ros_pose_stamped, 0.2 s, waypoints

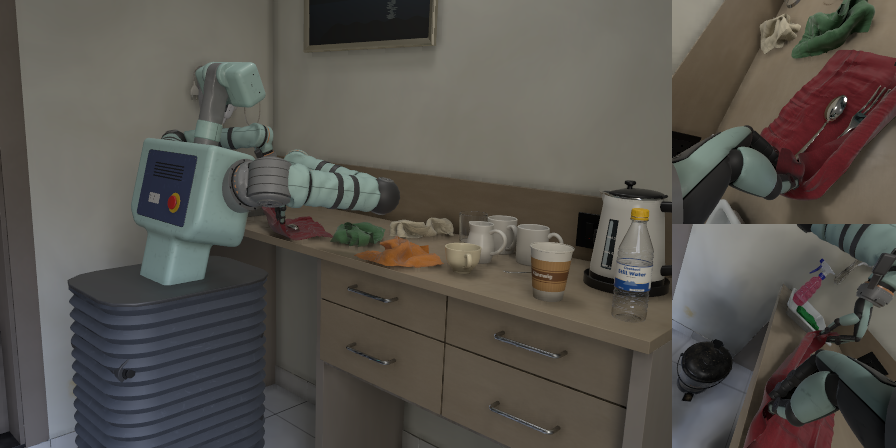R 378 54 895, 1 3 -100, 37 93 3, 0, tips 12 32 104, 18 40 105, 4 39 106. L 481 230 928, -29 15 -95, -84 44 32, 0, tips 11 -33 104, 16 -39 104, 5 -41 106. Base. Camera -797 -1386 1259, 68 70 -20, 72 -70 2
right_pose: {position: {x: 0.3777, y: 0.0539, z: 0.8954}, orientation: {x: 0.190, y: 0.982, z: 0.014, w: 0.000}}
right_gripper: {position: 0.0000}
right_thumb: {thumb_x: 0.0117, thumb_y: 0.0316, thumb_z: 0.1040}
right_index: {index_x: 0.0180, index_y: 0.0397, index_z: 0.1047}
right_middle: {middle_x: 0.0039, middle_y: 0.0394, middle_z: 0.1060}
left_pose: {position: {x: 0.4813, y: 0.2302, z: 0.9281}, orientation: {x: 0.511, y: -0.844, z: -0.139, w: 0.086}}
left_gripper: {position: 0.0000}
left_thumb: {thumb_x: 0.0113, thumb_y: -0.0330, thumb_z: 0.1043}
left_index: {index_x: 0.0161, index_y: -0.0393, index_z: 0.1045}
left_middle: {middle_x: 0.0048, middle_y: -0.0412, middle_z: 0.1064}
base: {forward: 0.0000, left: 0.0000, turn_left: 0.000}

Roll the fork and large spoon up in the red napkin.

right_pose: {position: {x: 0.3730, y: 0.0521, z: 0.8929}, orientation: {x: 0.190, y: 0.982, z: 0.014, w: 0.000}}
right_thumb: {thumb_x: 0.0163, thumb_y: 0.0576, thumb_z: 0.0919}
right_index: {index_x: 0.0151, index_y: 0.0215, index_z: 0.0946}
right_middle: {middle_x: 0.0043, middle_y: 0.0285, middle_z: 0.0997}
left_pose: {position: {x: 0.4688, y: 0.2345, z: 0.9231}, orientation: {x: 0.459, y: -0.878, z: -0.111, w: 0.070}}
left_gripper: {position: 0.0001}
left_thumb: {thumb_x: 0.0144, thumb_y: -0.0460, thumb_z: 0.1003}
left_index: {index_x: 0.0171, index_y: -0.0324, index_z: 0.1015}
left_middle: {middle_x: 0.0038, middle_y: -0.0342, middle_z: 0.1035}
base: {forward: -0.0001, left: 0.0000, turn_left: 0.000}
